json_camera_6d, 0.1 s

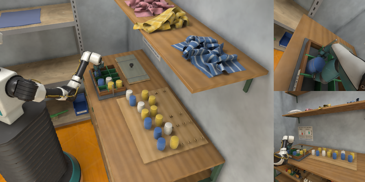R -312 -150 1778, 0 75 66, -8 -66 75, 44, tips 15 14 124, 24 74 125, 6 73 125, -10 43 56, -22 41 51. Base. Camera 1116, 0 -76 -65
{"arm": {"position": [-0.312, -0.150, 1.778], "rotation": [-0.997, 0.058, -0.059, -0.083, -0.655, 0.751], "gripper": 0.044, "thumb": [0.015, 0.014, 0.124], "index": [0.024, 0.074, 0.125], "middle": [0.006, 0.073, 0.125], "ring": [-0.010, 0.043, 0.056], "little": [-0.022, 0.041, 0.051]}, "base": [0.000, 0.000, 0.000]}

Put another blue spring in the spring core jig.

{"arm": {"position": [-0.312, -0.149, 1.778], "rotation": [-0.997, 0.058, -0.060, -0.083, -0.654, 0.752], "gripper": 0.048, "thumb": [0.015, 0.011, 0.124], "index": [0.024, 0.077, 0.125], "middle": [0.006, 0.076, 0.125], "ring": [-0.010, 0.043, 0.056], "little": [-0.021, 0.042, 0.051]}, "base": [0.000, 0.000, 0.001]}
